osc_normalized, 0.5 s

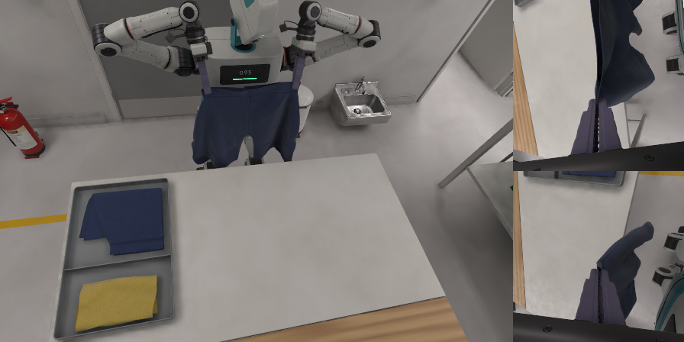R 276 -167 399, 42 14 -89, -90 0 -43, 3. L 275 170 398, 43 -13 -89, -90 -1 -43, 3. Base. Camera 1154 -250 1194, -53 20 -83, 20 97 11

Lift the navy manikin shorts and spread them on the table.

[0.001, 0.000, -0.014, -0.001, 0.009, -0.001, 1.00, 0.001, 0.002, -0.017, -0.006, 0.016, 0.000, 1.00, 0.000, 0.000, 0.000]
